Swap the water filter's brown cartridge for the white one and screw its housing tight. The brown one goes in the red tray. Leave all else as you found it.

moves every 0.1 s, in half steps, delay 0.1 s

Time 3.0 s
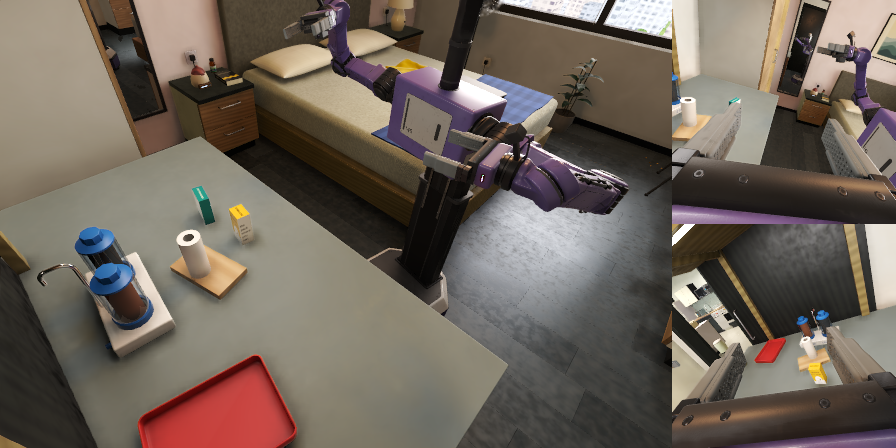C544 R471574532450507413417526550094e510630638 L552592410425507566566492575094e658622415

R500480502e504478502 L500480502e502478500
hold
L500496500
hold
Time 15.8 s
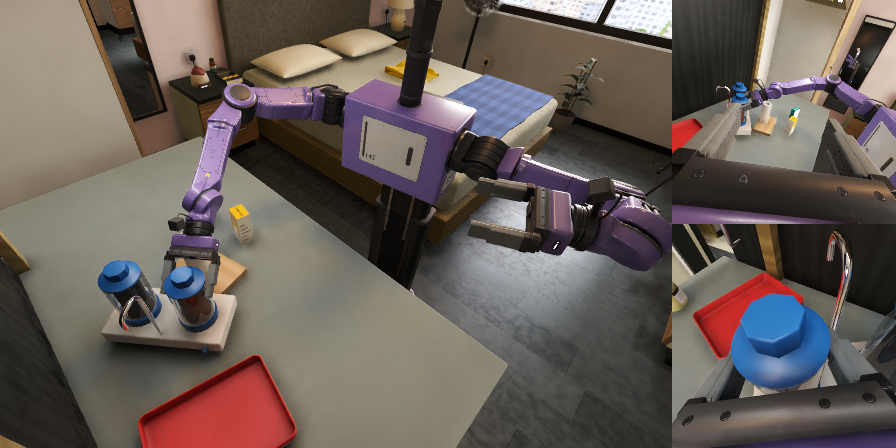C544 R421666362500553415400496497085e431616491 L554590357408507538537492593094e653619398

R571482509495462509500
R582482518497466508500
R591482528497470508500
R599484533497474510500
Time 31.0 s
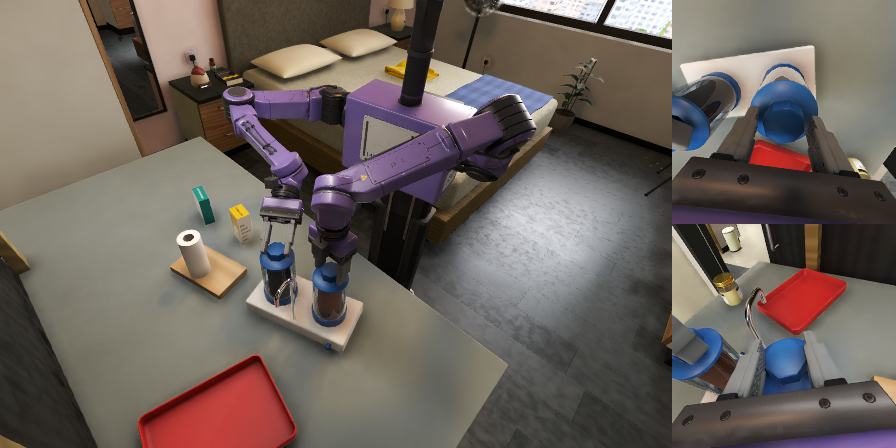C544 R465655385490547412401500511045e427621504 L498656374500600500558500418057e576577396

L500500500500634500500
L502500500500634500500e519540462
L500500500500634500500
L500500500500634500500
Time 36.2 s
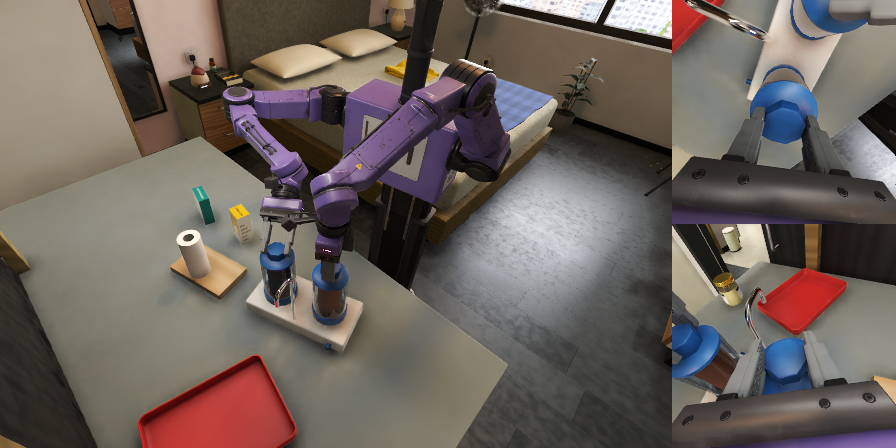C544 R465655385490547412401500511045e427621504 L498654374500600500521500598044e562568419

hold
L500492500
L500482500
L500464500
L502444500
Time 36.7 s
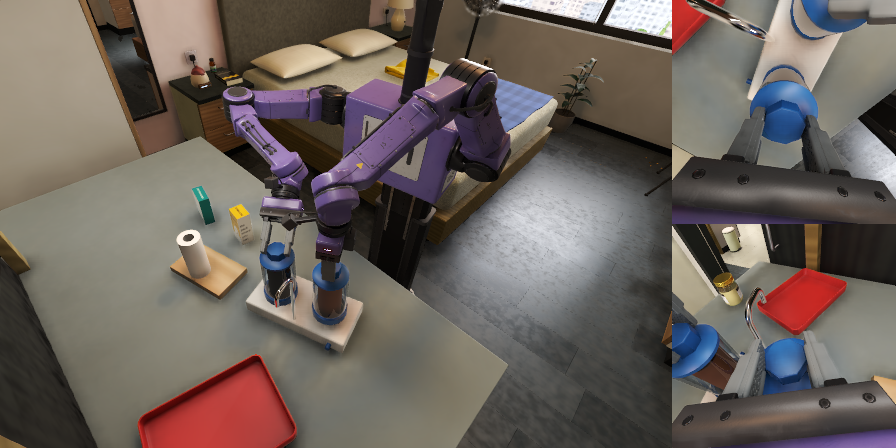C544 R465655385490547412401500511045e427621504 L498652374500600500522500598044e562567420

L502420500
L500402500
L500390500
L500386500
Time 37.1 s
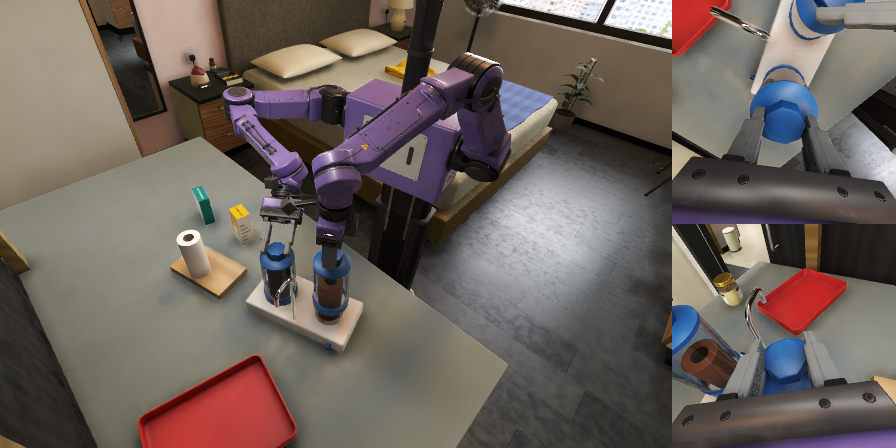C544 R465655385490547412401500511045e427621504 L499638374500600500522500598044e565565422

L508388503
L517398506
L539422506500502498500
L560450502e551472513
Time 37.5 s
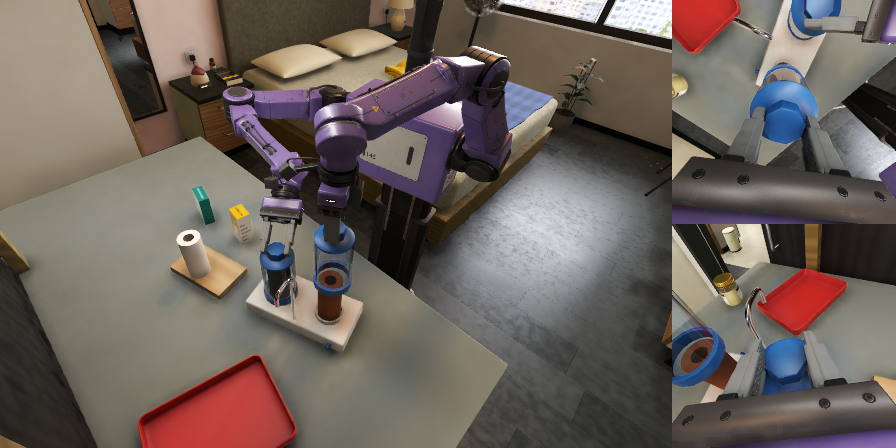C544 R465655385490547412401500511045e427621504 L501618374500600500522500598044e569562424

L586488494e568468514
L599518485e575470511
L598546473500500500500
L583566466
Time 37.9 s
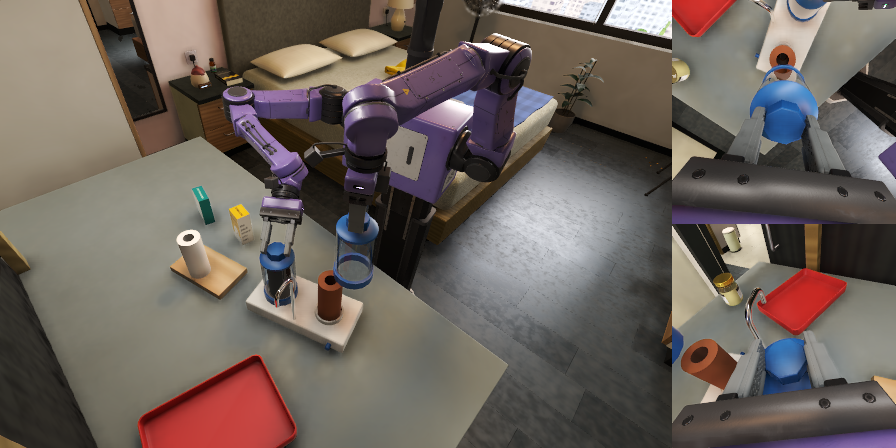C544 R465655385490547412401500511045e427621504 L517619372500600500522500597044e581557426

L563588462
L546606459
L538616458500502500500
L532618459e495522450
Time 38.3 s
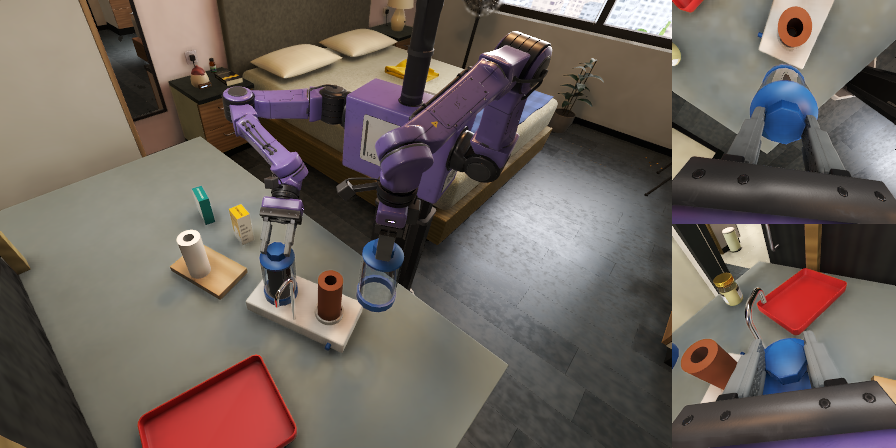C544 R465655385490547412401500511045e427621504 L527637365500600500523500597044e584557421

L530616461e491526447
L525612464e487528447
L519604472e482528456
L512590483e480526462
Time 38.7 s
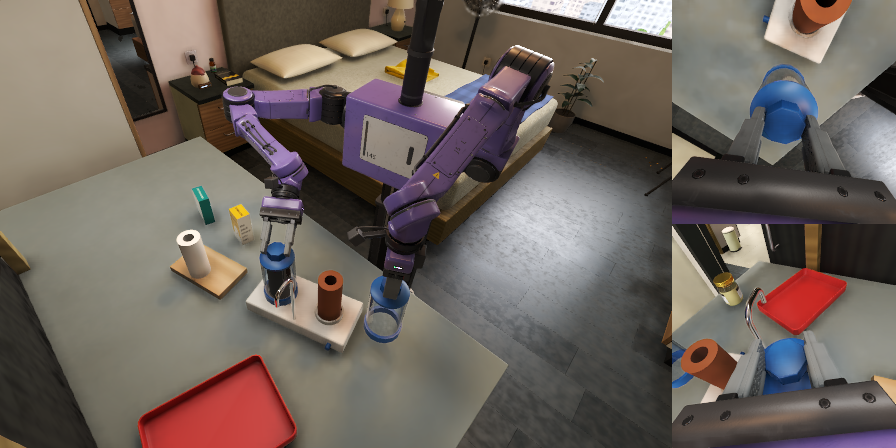C544 R465655385490547412401500511045e427621504 L531655359500600500524500597044e582562412

L507570491e481522472
L502550498e486516481
L500530500
L500516500
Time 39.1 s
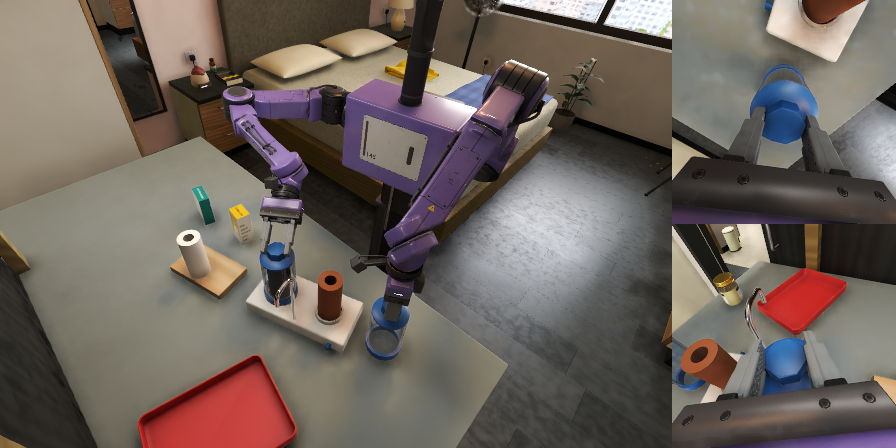C544 R465655385490547413401500511045e427621504 L532667357500600500523500597044e579565408

L500504500
hold
hold
R500500500500498500520 L500502500500500498524
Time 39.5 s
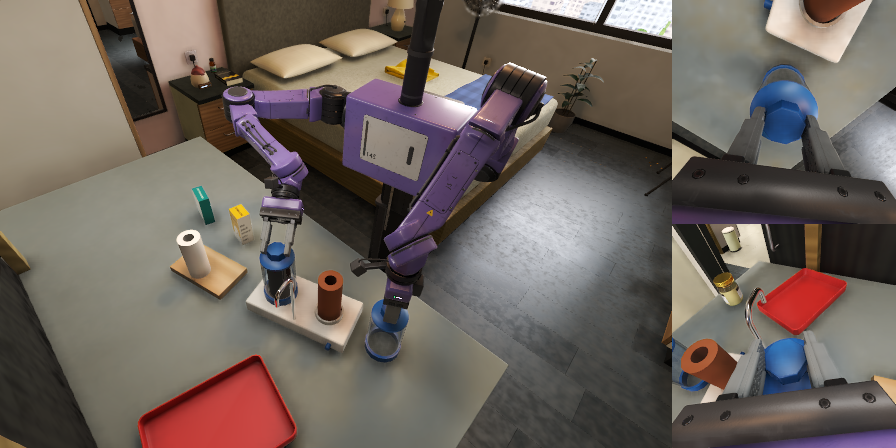C544 R465655385490547412401500511045e427621504 L532668357500600500523500597044e579565408

hold
hold
hold
R500498504 L500496500
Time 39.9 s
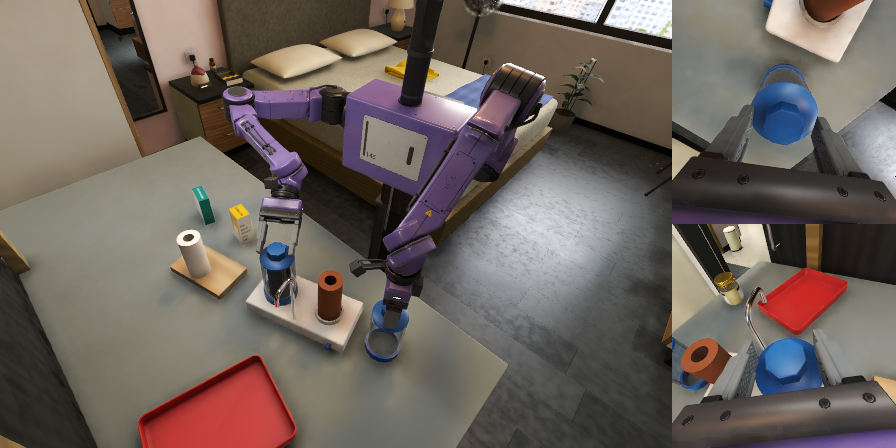C544 R465655385491547412401500510065e427621504 L532668357500600500523500597068e579566408

R501494510 L500488500
R504490526 L496474502498498504500
R506486546 L491462509497494508500
R514488565 L482458520494488519500
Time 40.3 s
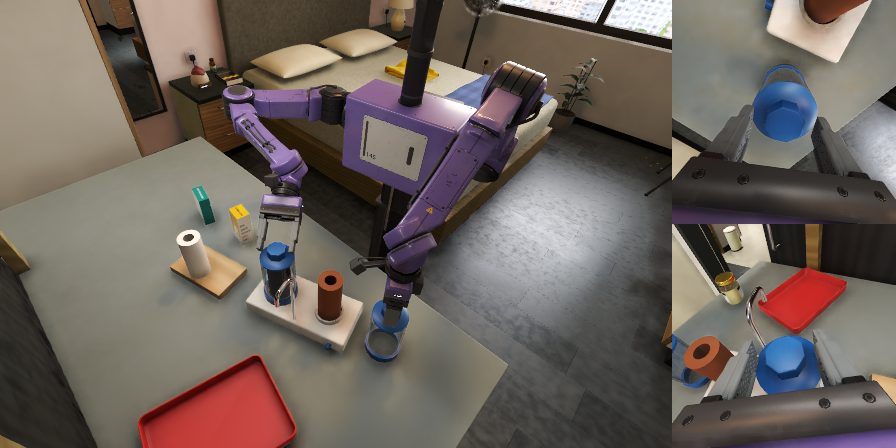C544 R466653390491547412401500510065e426621508 L531664358497600499521502598068e580564410

R522494580502500500500 L469466535489478531500
R539504577504500500500 L456478546484470546500
R558516559 L447490555483464558500
R577524529506498499500 L439498556486460566513
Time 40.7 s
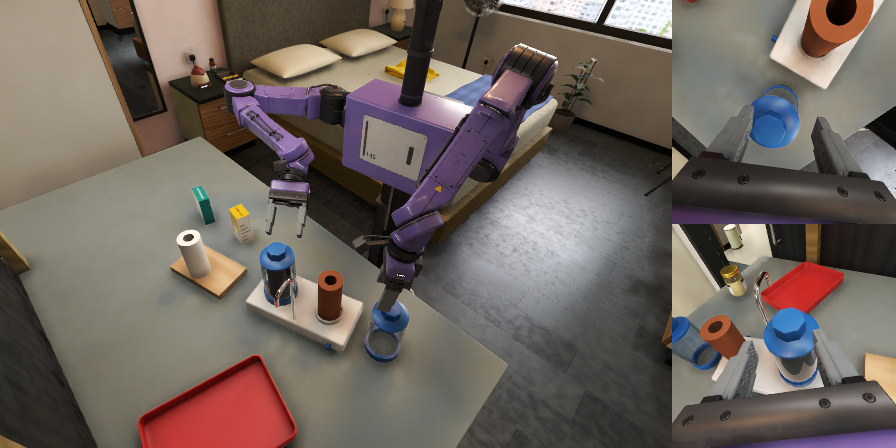C544 R472654401491548413401500510065e426620515 L525660365475596489505512599068e587558418

R594532499506498499500e508506417 L437502554490460569500
R596538477506498499460e516510392 L432506547495462571500
R583550466506500499460 L427508537497466573500
R555566467506500499460 L426514523499470570500e548560393
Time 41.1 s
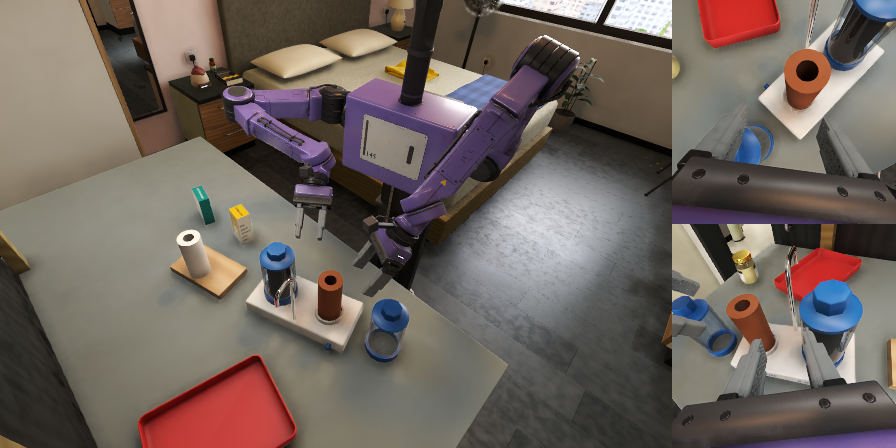C544 R489661399492552415400500510010e428622499 L511661374438574474473511596081e597558415

R521584470506498499475 L427520511500474564500
R493596471506498499500 L430528499503480550500
R473606472506498499500 L435536488503488534500
R467602471504498500500 L442542481502494518500
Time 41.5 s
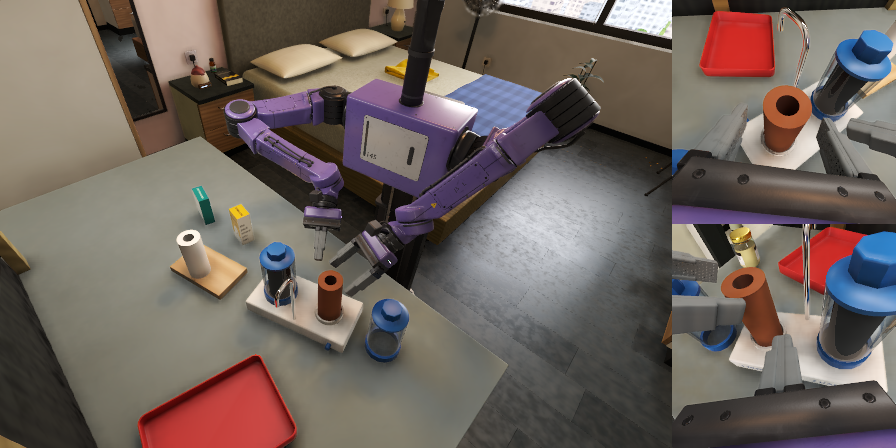C544 R489676394492555417400500509000e430629492 L501665374424556467461502592081e598572396

R471594469 L452542482
R479574466502498500500 L464536485
R487554463 L477526490
R493534469 L487516493
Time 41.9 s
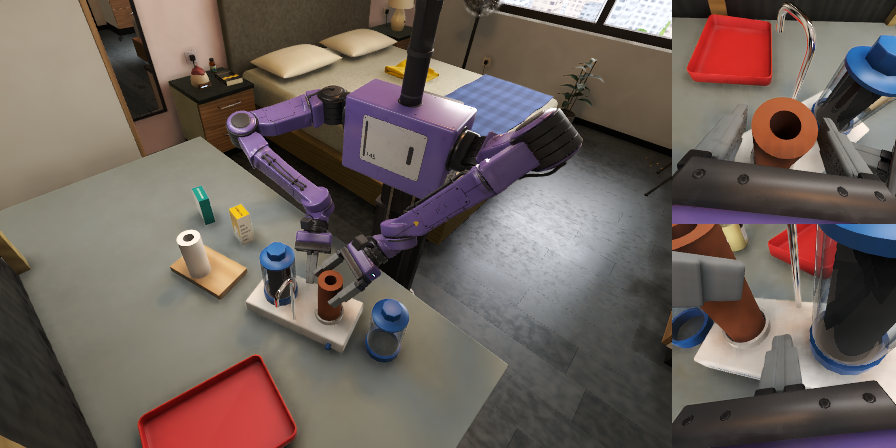C544 R485690388493556417400500508000e431636490 L493672372423554466460500592081e592579389

R498520476
R499512486
R499514492
R500520496
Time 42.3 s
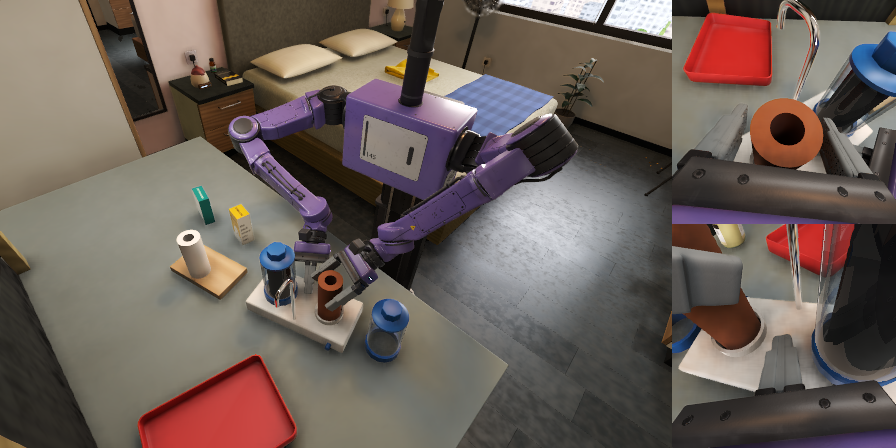C544 R484694384494556417400500508000e433638488 L493673371423554466460500592081e591580389

R500524496
R500522496
hold
hold
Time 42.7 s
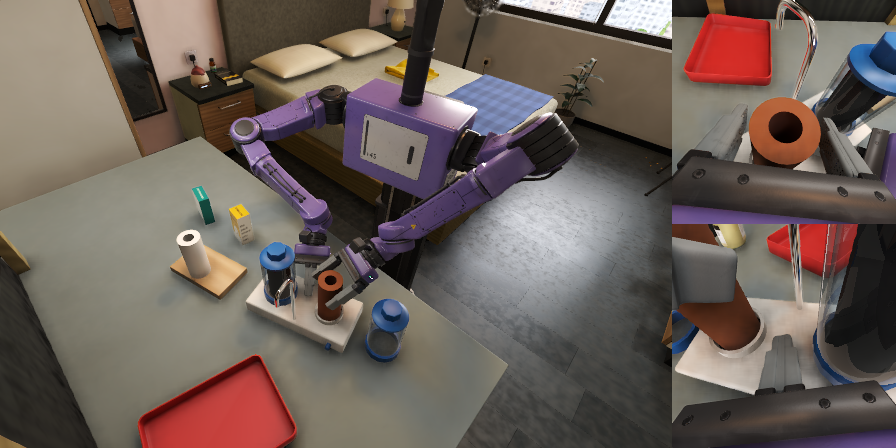C544 R485694384493554416400500508000e433639487 L493672372423554466460500592081e591580389

hold
hold
hold
L495502494
hold
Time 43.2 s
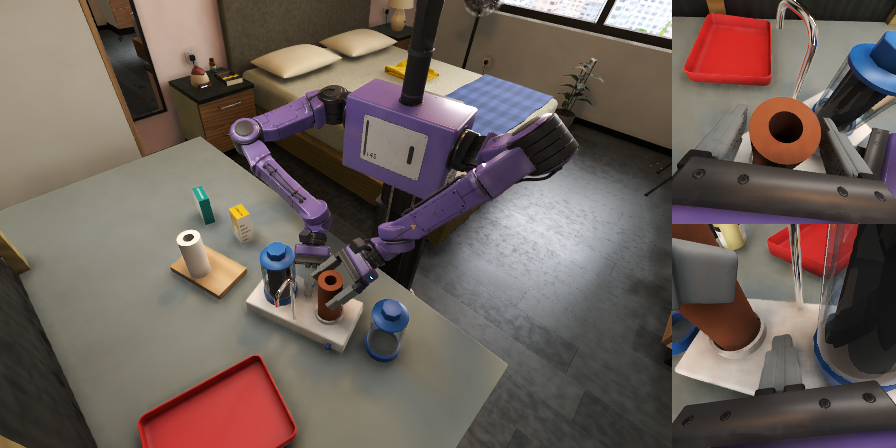C544 R484694384494554416400500508000e433639488 L493672372423554466460500592081e591580389

L495504492
hold
hold
hold
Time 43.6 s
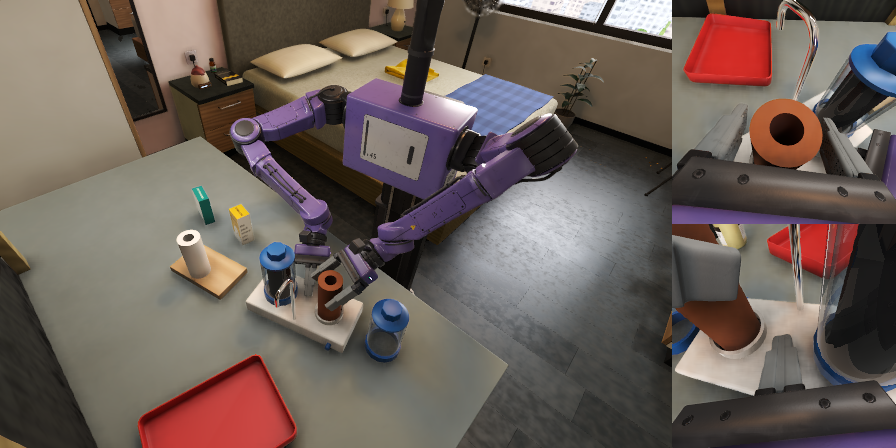C544 R484694383494554416400500508000e433639488 L493672371423554466460500592081e591581388

L498502496500500500460
L498502496500500500460
L498502496500500500460
L498502496500500500490
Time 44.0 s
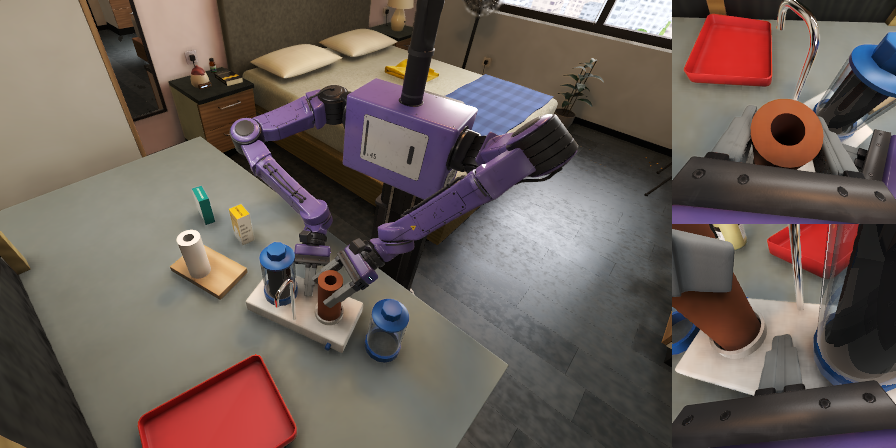C544 R484694383494554416400500508000e433639488 L493672371423553466460500592062e591581388

L498502496500500500490
L498500498500500500490
L498496498
L498488498
L500480498
L500468498
L502454500
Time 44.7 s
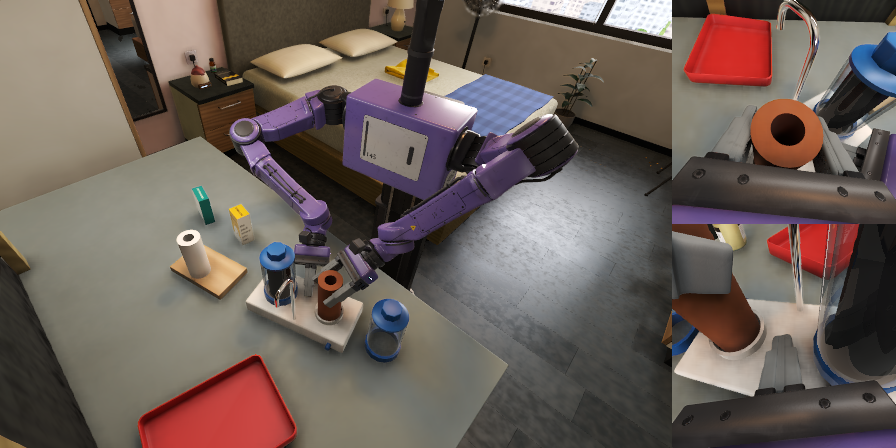C544 R484694383494554416400500507000e433639488 L493672371423554466460500592062e591580389

L502446500
L504436502
L504444502
L506472503e504484520
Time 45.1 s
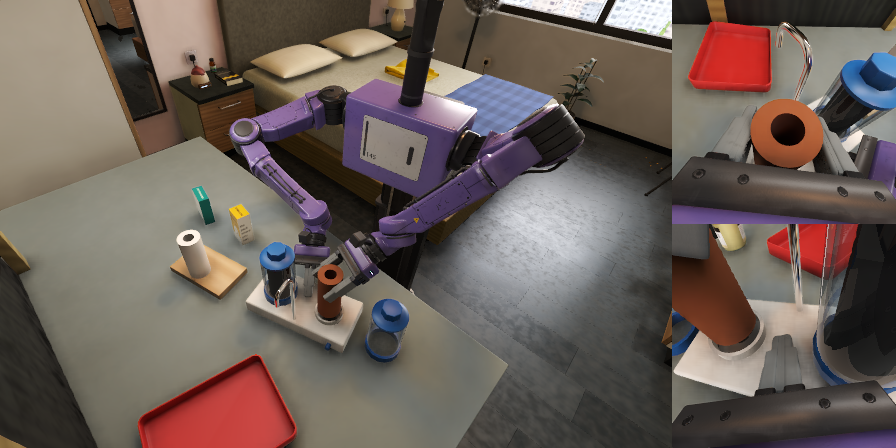C544 R484694383493554416400500508000e433639488 L493662371422553466460500592062e595573394

L496504496e494496505
L493512493e492502499
Le494504499
hold
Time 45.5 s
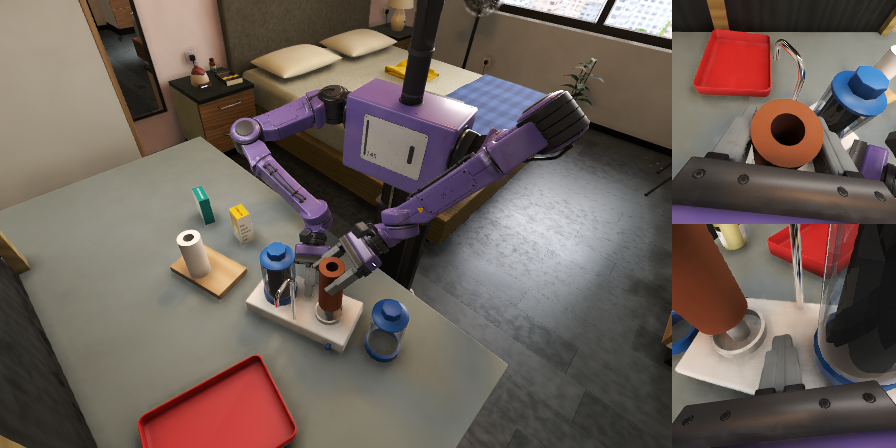C544 R484694383494554416400500507000e433639487 L493661371423553466460500592062e595573394

hold
hold
R498518500 L495502486
R498510502 L491504471
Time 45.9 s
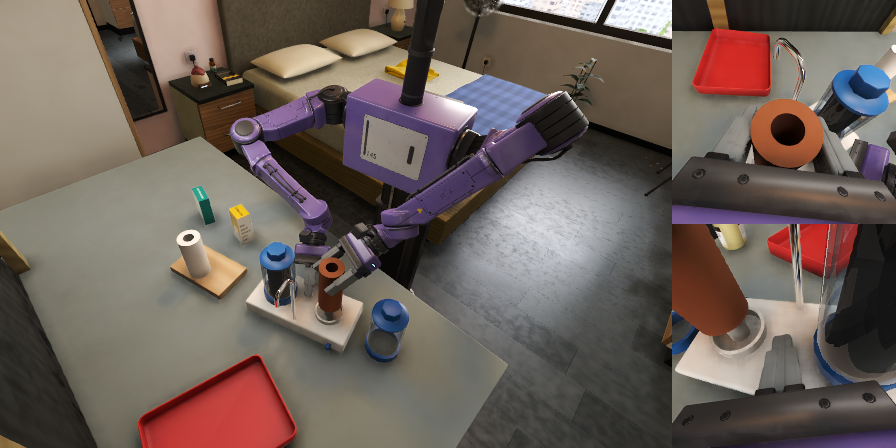C544 R484694384493554416400500508000e433639488 L493661371423553466460500592062e595573394

R499494510 L483504445502498500500
R502478520 L477504424
R511462535504502500500 L467502403500496500500
R527456552504504498500 L458502389500494500500
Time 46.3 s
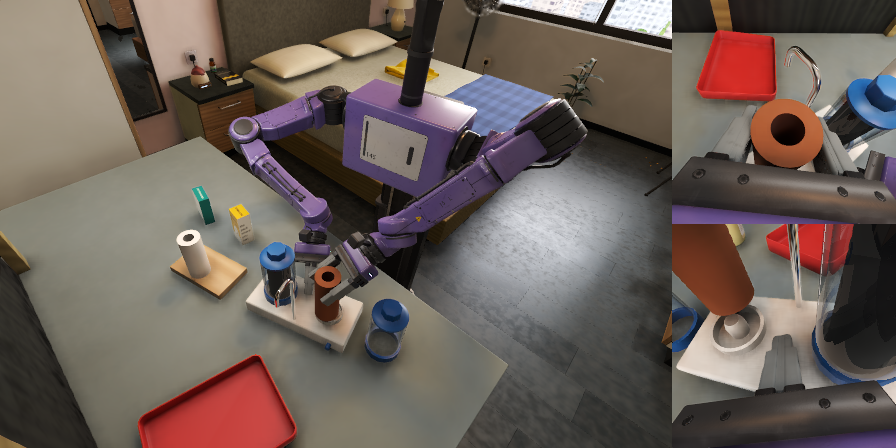C544 R485692386493556417400500508000e432636489 L489662359423554466459499591062e593577391

R552464565506506497500 L447508386
R571478570508510495500 L437514389500494500500
R579492567512512495500e520500458 L428522396498494500500
R570496560514514495540 L417526403498494500500
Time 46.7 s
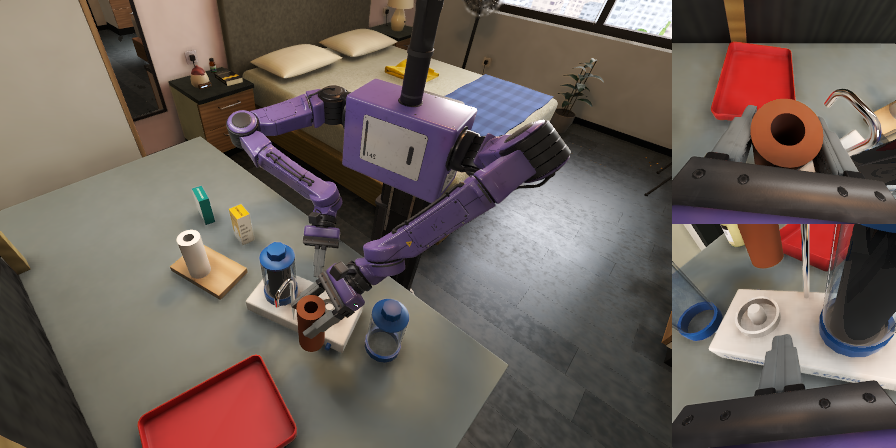C544 R494687397491559419401502512000e433634487 L480664342424554464456500590062e583587386

R531488553514516495540 L407528412498494500500
R483478550512518495540 L400528423500494500500
R432466547512518495540 L404526439500494500500
R398458544511518493540 L413524452
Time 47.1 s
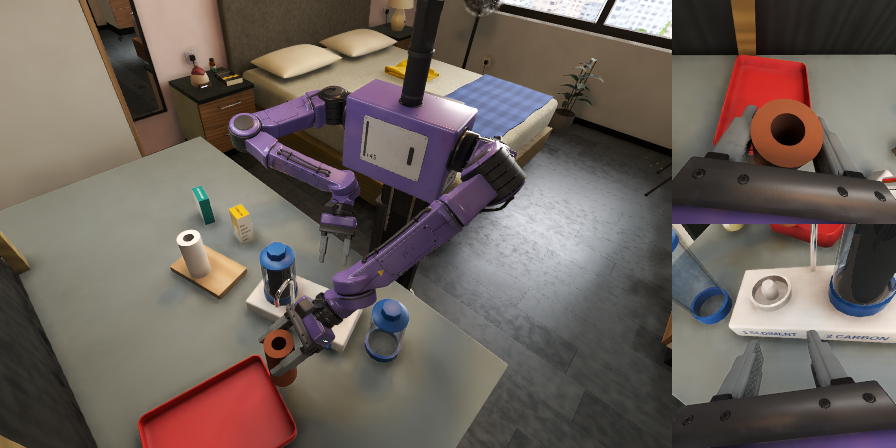C544 R496684407485566426403504523080e432631487 L462670324426554461453500588062e565601386

R379452541512518495500 L435516468498496502500
R375452540512518495500 L456508480
R377450540512518497500 L479502490
R377450540512518497500
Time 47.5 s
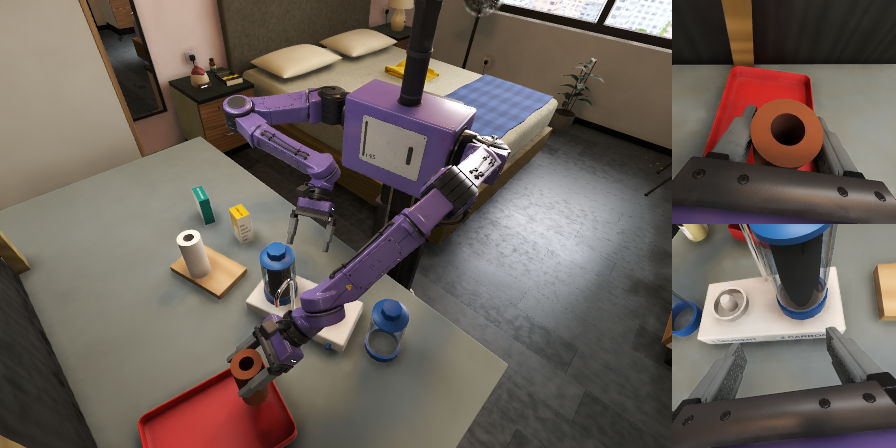C544 R474675414480571433406505534092e426625509 L452672320426554459452500588062e555611389

R377450540510518497500
R375452540510520497500 L500498500
R375452540510520497500
R375452536510520497500
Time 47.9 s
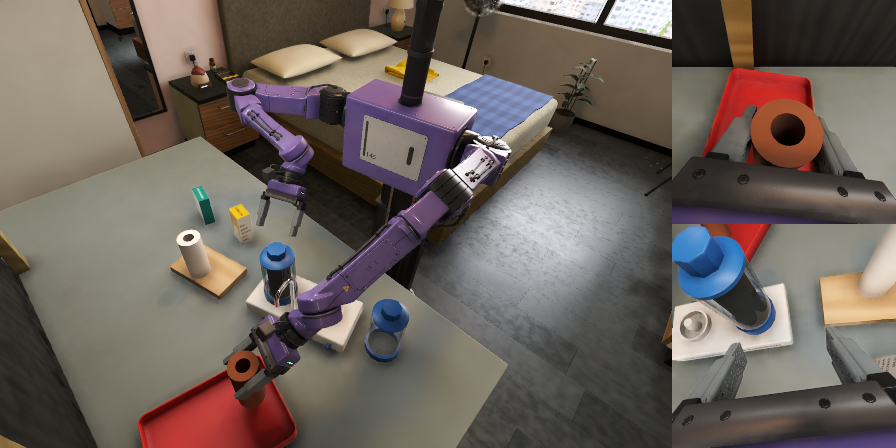C544 R455668421475575439410505543092e426621528 L452672320426553459452500588062e555612390

R376458528510520499500
R379468513510520499500
R381484491508520499500
R383498469508520499500e493498465
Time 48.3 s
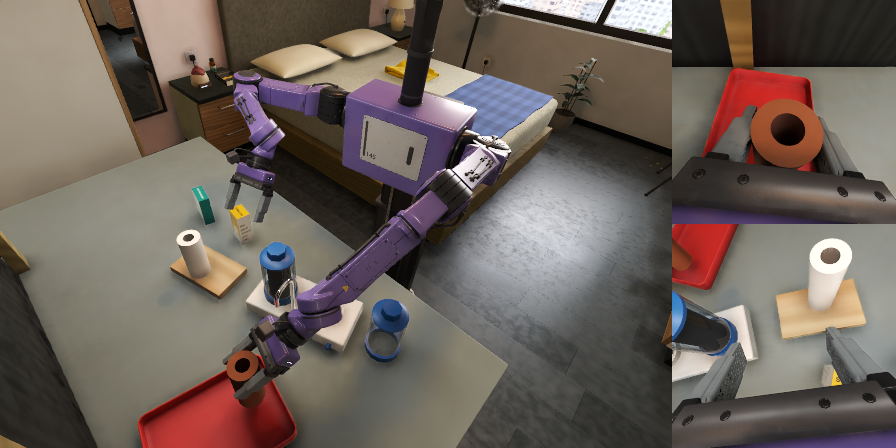C544 R433661425469579447416503554092e428620535 L452672320426553459452500588062e555612390

R393510454508518501500e489502445
R409516450506516501500
R434514458504512502500 L500500500
R457508470502510502500
